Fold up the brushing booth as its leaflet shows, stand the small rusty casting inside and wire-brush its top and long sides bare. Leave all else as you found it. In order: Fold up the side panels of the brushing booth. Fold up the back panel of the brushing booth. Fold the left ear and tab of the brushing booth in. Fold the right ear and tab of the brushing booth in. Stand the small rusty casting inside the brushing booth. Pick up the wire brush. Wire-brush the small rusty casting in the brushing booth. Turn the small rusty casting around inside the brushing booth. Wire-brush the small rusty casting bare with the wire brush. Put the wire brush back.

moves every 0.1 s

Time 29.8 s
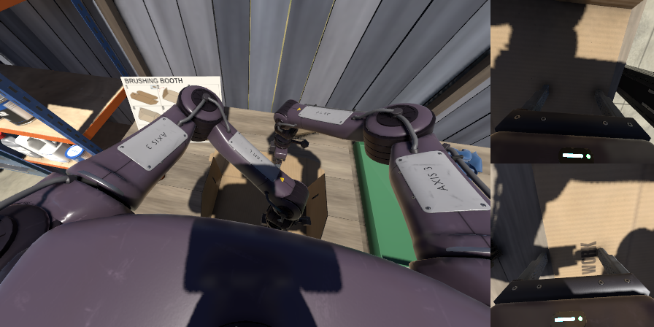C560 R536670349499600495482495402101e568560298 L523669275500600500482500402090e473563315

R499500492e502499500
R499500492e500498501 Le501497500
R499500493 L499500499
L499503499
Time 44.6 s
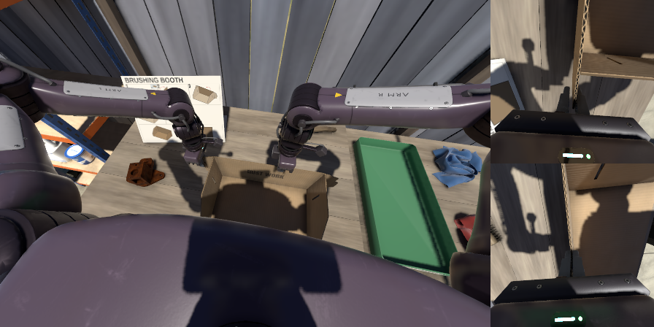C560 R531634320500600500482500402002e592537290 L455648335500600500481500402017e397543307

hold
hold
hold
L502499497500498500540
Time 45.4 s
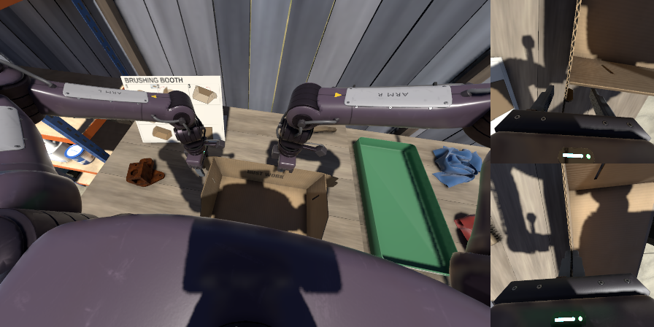C560 R531634320500600500482500402002e592537290 L457648330500600500490500401070e396543306

L508499484500492500500
L509499484500492500500
L509499485501491500500
L508499483500491500500
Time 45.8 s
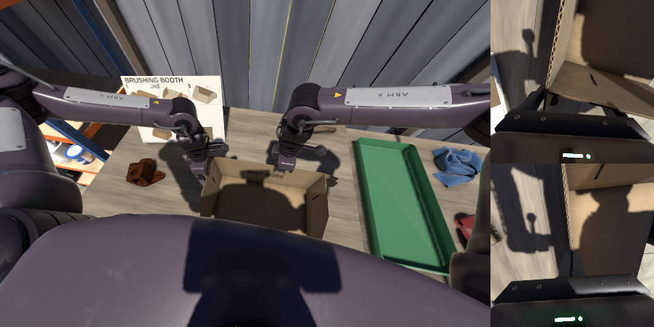C560 R531634320500600500482500402002e592537290 L461648324500600501503501400100e397544307

L505500480500493500500e503500502
L503500481500496500500
L501500483
L500499484500503500500
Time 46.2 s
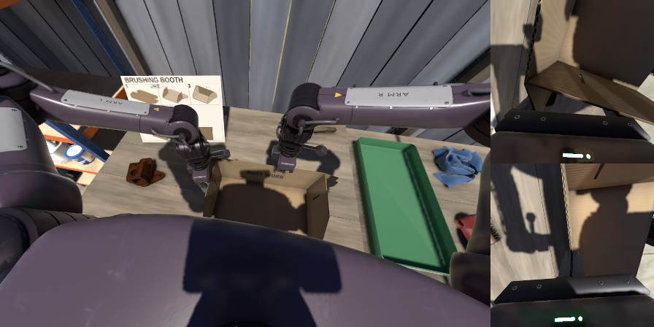C560 R531634320500600500483500401002e592537290 L462647316500600501511501401101e397544307

L501499484500506500500
R501506501 L503500486500508500500
L504500487500509500500
L504500488500509500500
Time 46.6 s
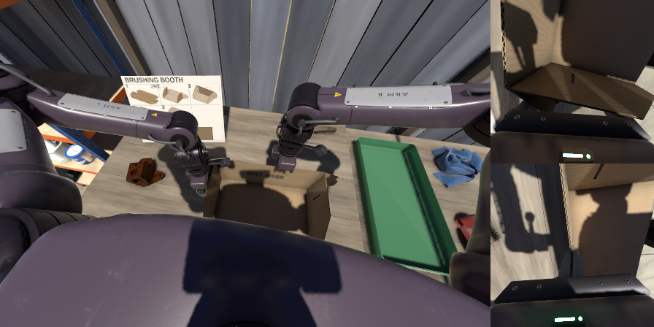C560 R531634320500600499484499401003e592537290 L462647311501600501501501400101e396545307

L504500490500509501500
L505500493500509501500
L505500496500509500500
L505500497500508500500
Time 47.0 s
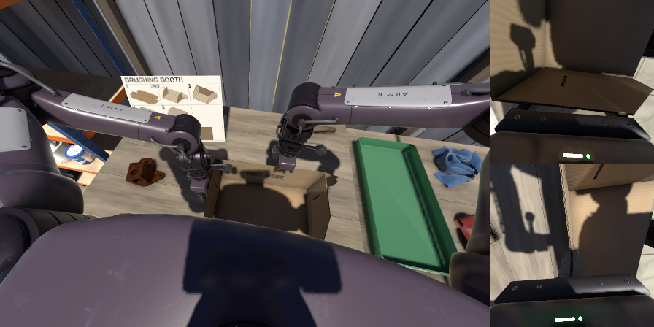C560 R531634320500600499484499401003e592537290 L464647308500600501488501401100e398545308

L505500498500507500500
L505500498500506500500
L505500499500504500500
L506499499
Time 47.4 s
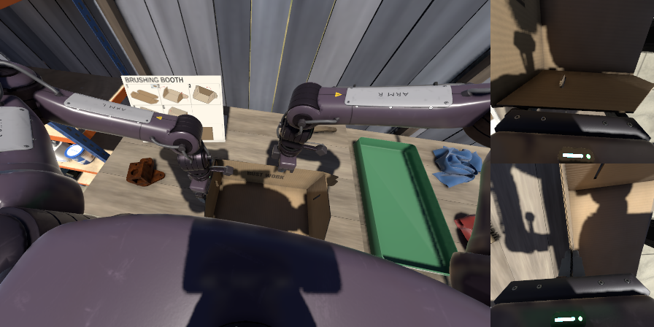C560 R532634320500600499483499401003e592537290 L465647308500600501483501402100e399545309

hold
hold
R501504500501502500532 L502497496
R501501500 L499494493
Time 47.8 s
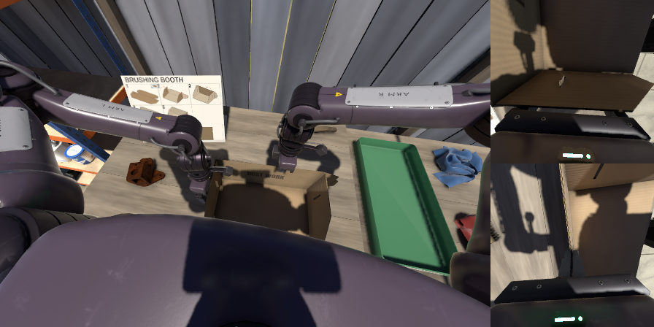C560 R532634320500600499484499401003e593537290 L465647307501600500483501402100e399545308

R501500501 L496487492e495492495
L495480492e492487493
R500499499 L498470493
R500498498501500500500 L504462495500501500490
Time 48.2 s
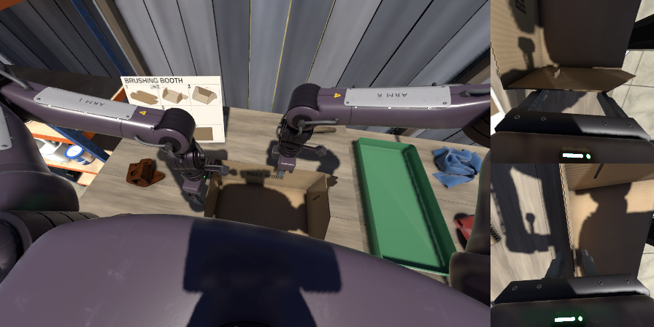C560 R531635320500600499482499402035e592537289 L463639304501600501481501402100e395541305

L513465494
L523472491
R501500500 L534485487e538483523
L542496483e553479527
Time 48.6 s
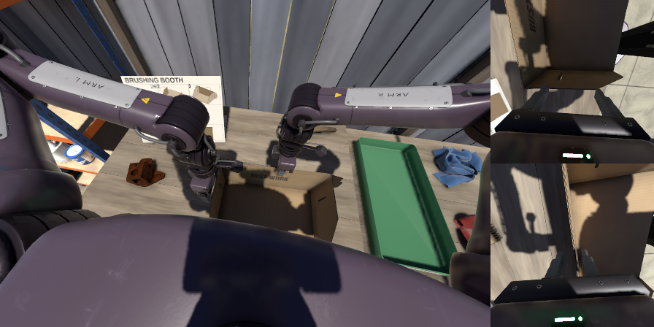C560 R531634320500600500482500402035e592537289 L475627300500600501480501402090e404533310

L544503480e558488526
L542508479500499500500e557501522
L537517477e555510518
L533524477500499499500
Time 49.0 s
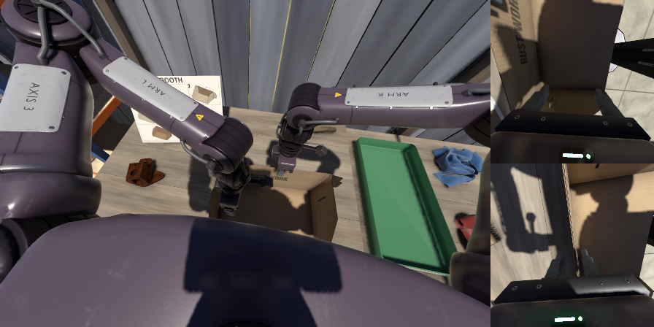C560 R531634320500600500482500402035e591537289 L490631291500600500481500402090e430531320

L531528477500498499500
R500497499 L530530477500498499500
R500490499e500493499 L530531477500498500500
R501484499500500500484e500485497 L528531478500498500500
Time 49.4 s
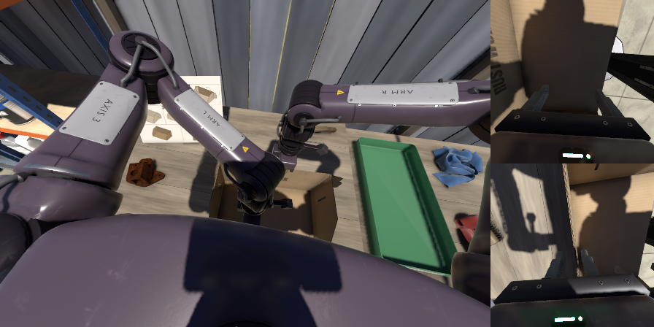C560 R531631320500600500482500402035e592536289 L505646280500600500484500401090e453543322

R507480497e505483493 L524530480500498499500
R516480495e512481487 L519529484
R530486494e521481480 L511528491
R542494492e529488474 L503526496501499500500
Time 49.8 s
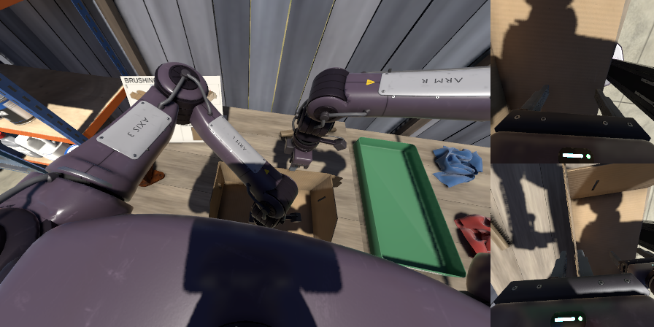C560 R542624318500600500482500402019e597527283 L512660275500600500486500401090e466554319

R547497491 L500523499
R549498490 L500519499
R549499490 L499514499
R548500490 L498510499
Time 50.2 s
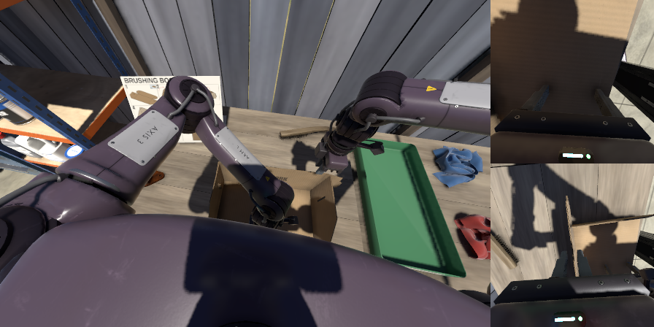C560 R561624314500600500482500402019e611527268 L512667275500600501487501401090e467560318

R547503492500499500500 L498508500
R546507492500498500500 L499507500
R540508493500498499500 L499506500
R531507496500498499500 L499508500
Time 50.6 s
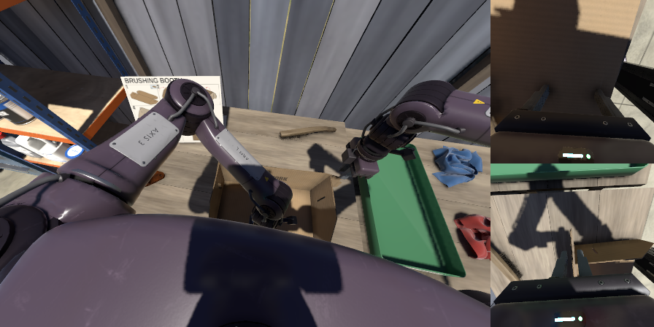C560 R583627311500600500485500401019e621532255 L512669275500600500487500401090e466561319

R516504498
R504501499
hold
hold
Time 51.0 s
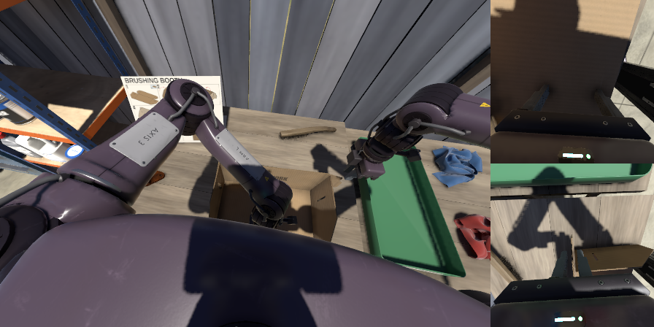C560 R586628311500600500486500401019e622533252 L512669275500600500487500401090e467561319

hold
R503508499
R506519498500499500500
R507526498
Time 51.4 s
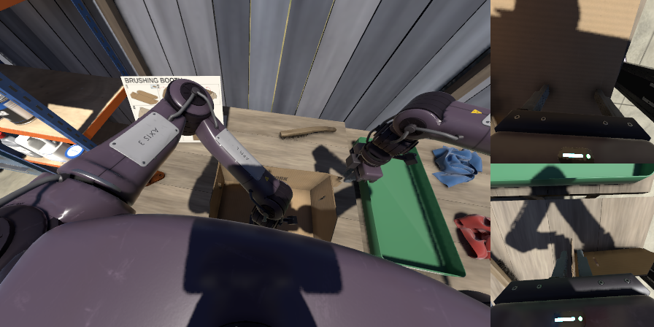C560 R587632310500600500486500401019e622535253 L513669275500600500487500401090e467561319

R506528498501499500500e501514503
R504526498e501516503
R502522499e500515504
R500517500e499513505
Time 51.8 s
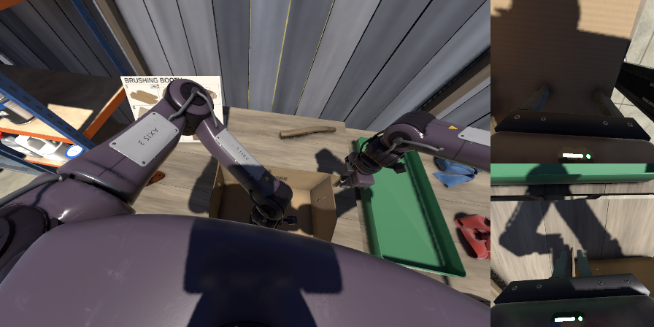C560 R590645310500600500487500401019e623541254 L512669275500600500487500401090e467561319

R499512499500500500482e499510504
R499506499e499506503
hold
hold
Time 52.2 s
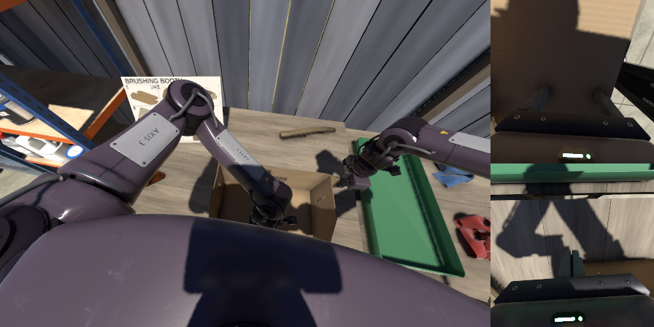C560 R590648310500600500487500401003e623544254 L512670275500600500487500401090e467562318

hold
hold
R499499500501502500500
R499499499501513500500
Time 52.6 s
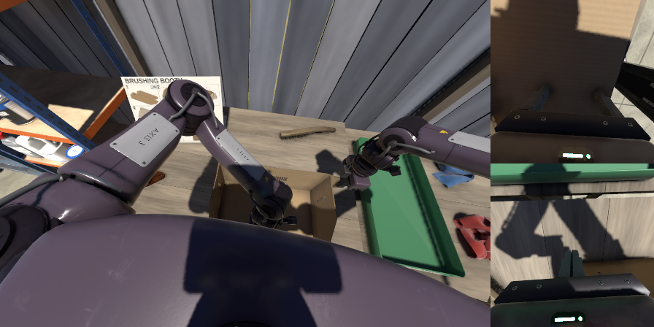C560 R590648310500600499483499401002e623544254 L512670275500600500487500401090e467562318

R498499497501525500500
R497499496501532500500
R497499496501536500500
R496499496501538500500
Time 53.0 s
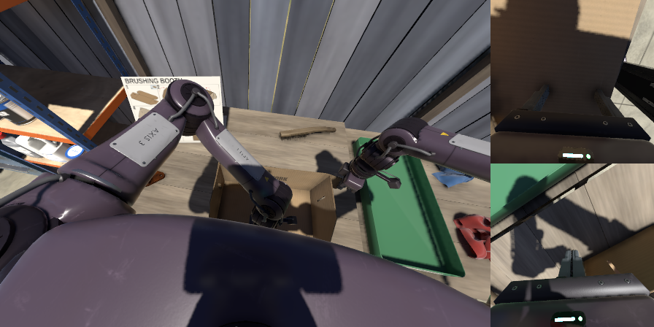C560 R589648308500600499437499422002e623546253 L512670275500600500487500401090e467562319

R495499497501538500500e501502497
R495499498501538500500e500500499 Le502503499
R495499498502538500500e500501499
R494499499502538500500e501504498
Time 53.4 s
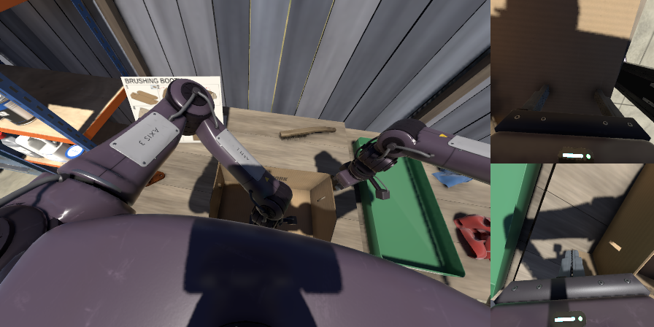C560 R587648307500600499404500470002e623547253 L512670275500600500487500401090e467561318

R494499499502538500500e500506498
R495499500502534500500e500503499
R495499500501529500514
R497499500501517500500
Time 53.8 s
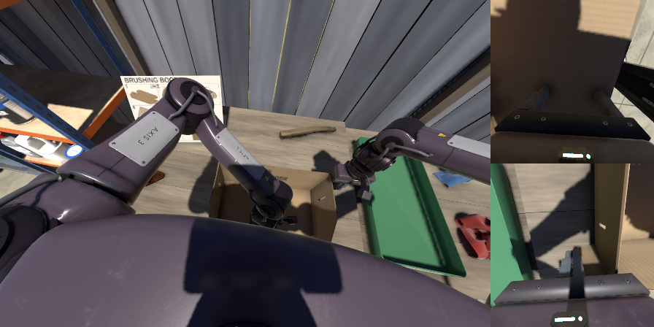C560 R585647307500600499402500518002e623547253 L512669275500600500487500401090e467561319

hold
hold
R499500499501498500500
R500500499501489500500
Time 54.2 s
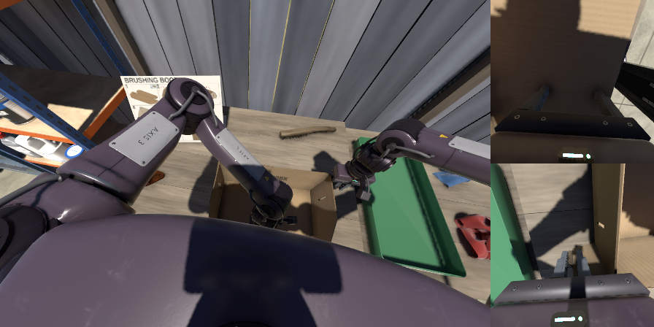C560 R585647307500600500401500516016e624548252 L512669275500600500487500401090e467561319

R502500498500478500500
R504500498500470500500
R506500497500467500500
R507499496500466500500e500495498
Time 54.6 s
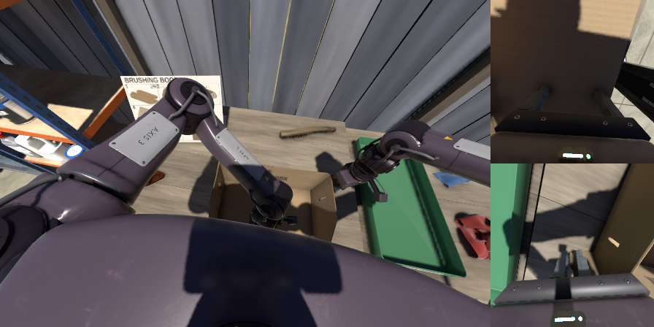C560 R588648306500600500405500470016e624547250 L513669275500600500487500401090e467561319

R508499496500465500500
R508499499500465499500
R508500501500466499500
R507500504500466500500
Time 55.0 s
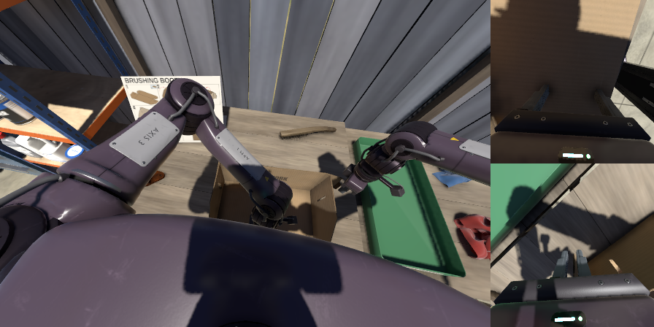C560 R591648306500600500429500430016e625546249 L513669275500600500487500401090e467561319

R505499506500466500500
R503499508500465500500e497495508
R500499508500467500500e495494512
R495499507500476500500
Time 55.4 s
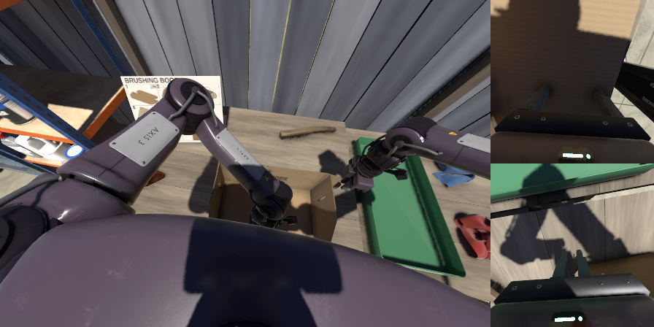C560 R593648310500600500478500403016e624544252 L512669275500600500487500401090e467561319

R491500505500485500500
R489500503500493500500
R488499501501498500500
R488499501
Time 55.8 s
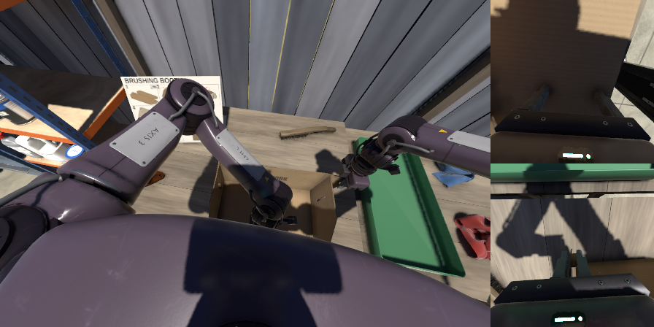C560 R588648311500600500488500401016e622544255 L512669275500600500487500401090e467561319

R490499501500500500484
R493499501
hold
hold
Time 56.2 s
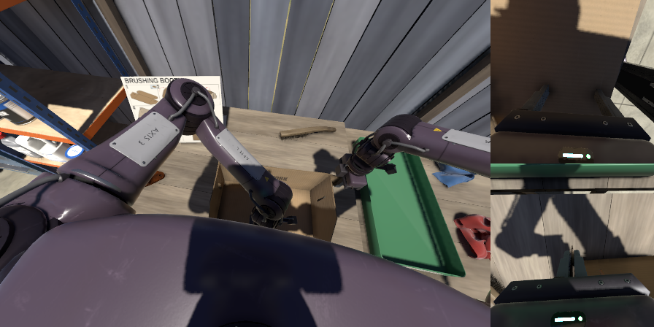C560 R587648311500600500488500401007e622544256 L512669275500600500487500401090e467561319

hold
hold
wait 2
R499499501502501500527
hold
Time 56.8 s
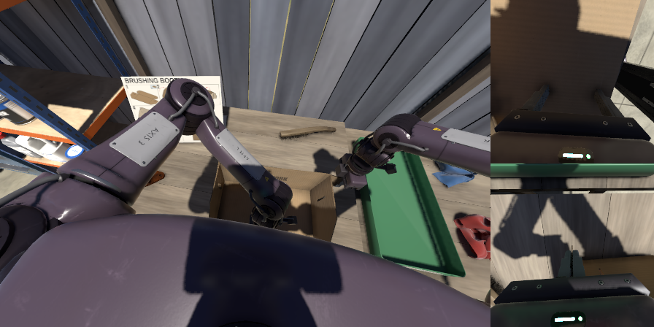C560 R587648311500600498488498401003e622544257 L512669275500600500487500401090e467561319

hold
hold
hold
R499500499
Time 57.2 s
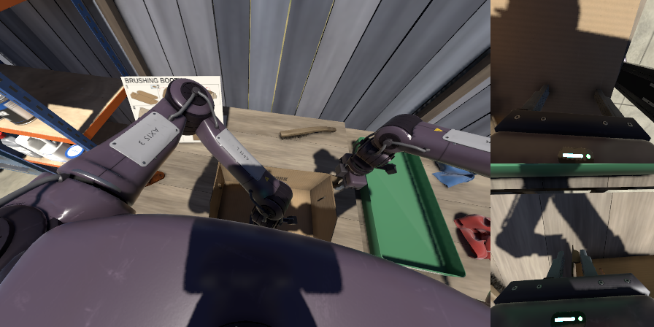C560 R587648311500600500487500401030e622544256 L513669275500600500487500401090e467561319

R497500497501501499540
R494500494501504499500
R492499491501506500500
R490499488501507500500
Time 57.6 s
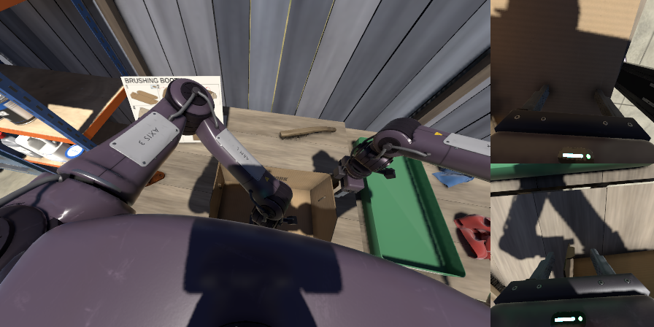C560 R584648308500600501481501402070e623545255 L513669275500600500487500401090e467561318

R489500487501507500530
R488500488500508500500
R487500488500509500500
R486500488500509500500
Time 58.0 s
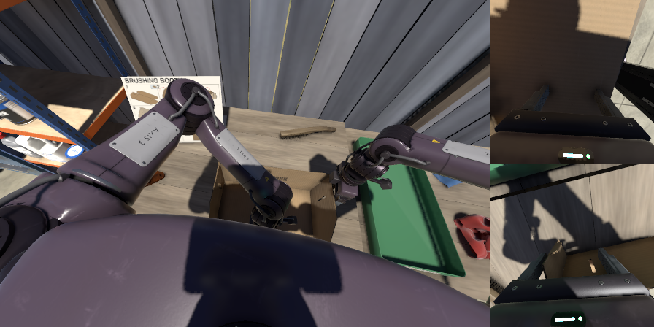C560 R579648303501600502468502405100e623546254 L513669275500600500487500401090e467561319

R488499486500508500500
R489499483500507500500e501498497
R492500483500504500500
R494500484
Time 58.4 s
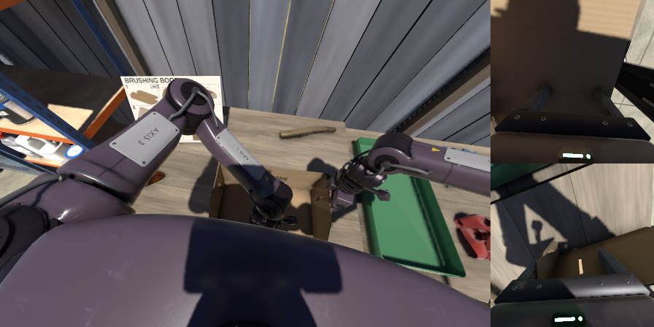C560 R575648297501600502460502408101e624545252 L512669275500600500487500401090e467561318

R495500484499497500500
R495500485500494500500
R494500486500493500500
R493500487500492500500
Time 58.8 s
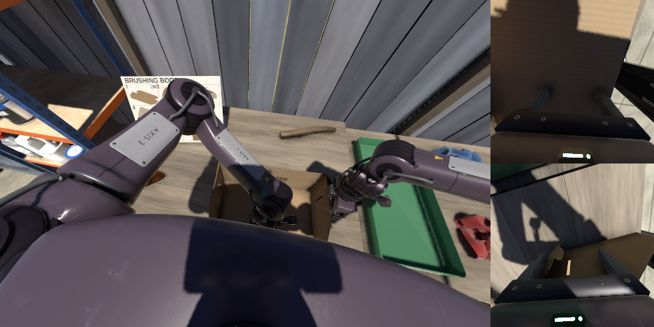C560 R573648291500600502468502405101e624546249 L512669275500600500486500401090e467561318

R493500489500491500500
R493500492500491500500
R494500495500492500500
R494499497500492499500
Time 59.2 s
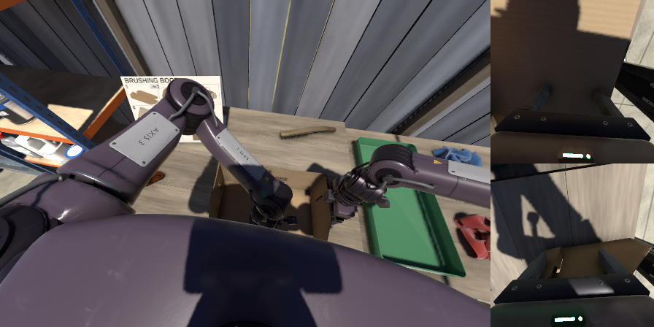C560 R571648289500600502479502402101e625546249 L512669275500600500486500401090e467561319

R494499499500492499500
R494500500500493500500
R495500500500495500500
R495500500500496500500
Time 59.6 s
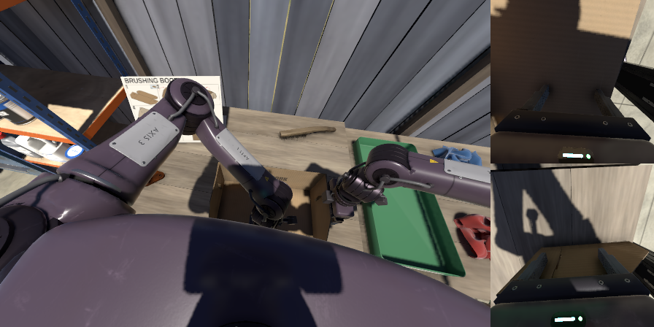C560 R569648289501600502486502401101e624546251 L512669275500600500487500401090e467561319

R494500500
hold
hold
R499497499 L499500500
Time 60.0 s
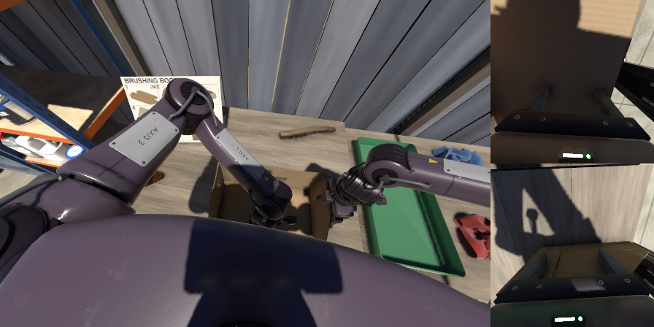C560 R569648289500600502487502401101e623546251 L512669275500600500487500401090e466561319

R503492498 L498491500500500499506
R507482498 L495479502500498500500
R506473498 L491469506501495500500
R501464500500501500500e501486492 L483463513501490501500e476473509
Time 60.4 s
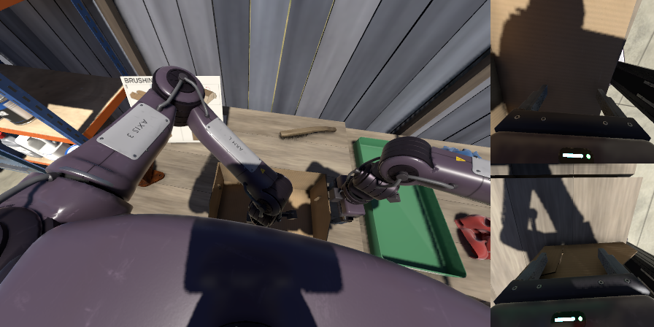C560 R571638288500600502488502401100e625544245 L509659277500600501492501400096e463556320

R498459505500504500484e499483498 L476460519500485501500e466470509
R504467519500514500500e500491501 L472459523500482501500e457470506
R512481531499524500500e495487511 L471459525499481501500e454470502
R520492540499531500500e492484518 L471459525499482502500
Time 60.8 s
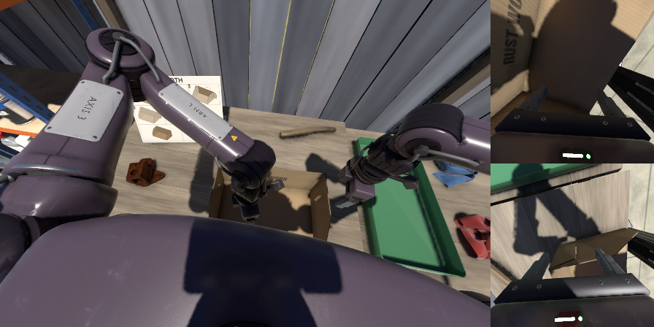C560 R576626298500600501462501407085e625538246 L498640288499600500520500402096e445542323

R524497545500535499500e492490521 L470460524500482502500e455466492
R523499540500533499500e492496520 L467466520500481501500e454466487
R517497531501526500500 L461474516500481501500e449476483
R509497517501516500500 L453485512499482502500
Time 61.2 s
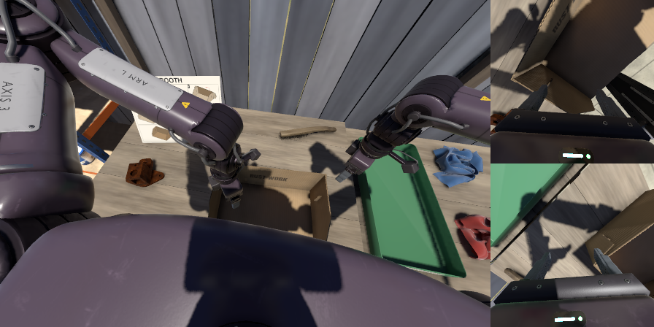C560 R584626313501600501428501431084e621535253 L484627296497600499544501410096e422529317

R502498506500507499500 L447494508499482502500
L443498506499482501500
R499499500 L443501506499482501500
L446505508499482501500e448513457
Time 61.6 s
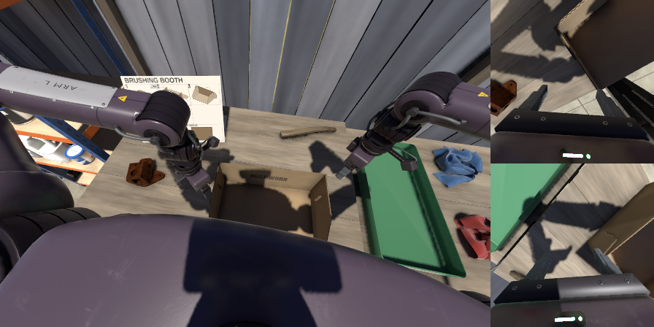C560 R586625315502600501424502436084e622535255 L458626301496600496570499428096e395532303

L449509511500482502500
L451515514500481502500
L452520517499481501500
L452519519499482501500
